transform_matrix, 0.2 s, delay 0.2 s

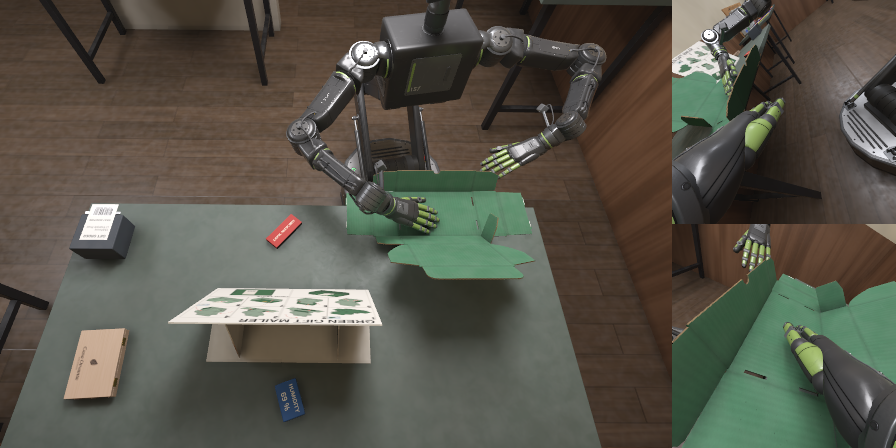R 490 -174 771, -21 11 -97, 31 95 4, 30, tips 55 103 75, 27 144 96, 5 153 103, -17 145 98, -40 124 84. L 360 231 757, 0 -11 -99, -10 99 -11, 30, tips 56 -104 75, 27 -143 97, 5 -154 102, -17 -144 98, -40 -122 85. Base. Camera 991 -486 1763, -45 9 -89, 18 98 1
right matrix: -0.928 0.305 -0.215 0.490 0.289 0.951 0.106 -0.174 0.237 0.036 -0.971 0.771; gripper: 0.030; thumb: 0.055 0.103 0.075; index: 0.027 0.144 0.096; middle: 0.005 0.153 0.103; ring: -0.017 0.145 0.098; little: -0.040 0.124 0.084
left matrix: -0.995 -0.104 -0.005 0.360 -0.103 0.989 -0.111 0.231 0.016 -0.110 -0.994 0.757; gripper: 0.030; thumb: 0.056 -0.104 0.075; index: 0.027 -0.143 0.097; middle: 0.005 -0.154 0.102; ring: -0.017 -0.144 0.098; little: -0.040 -0.122 0.085
base: 0.000 0.000 0.000

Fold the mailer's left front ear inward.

right matrix: -0.925 0.286 -0.250 0.485 0.282 0.958 0.054 -0.175 0.255 -0.020 -0.967 0.761; gripper: 0.026; index: 0.027 0.144 0.097; middle: 0.005 0.145 0.111; ring: -0.015 0.135 0.107
left matrix: -0.994 -0.108 -0.003 0.361 -0.107 0.989 -0.103 0.233 0.014 -0.102 -0.995 0.757; middle: 0.004 -0.153 0.102; little: -0.041 -0.123 0.085
base: 0.000 0.000 0.001
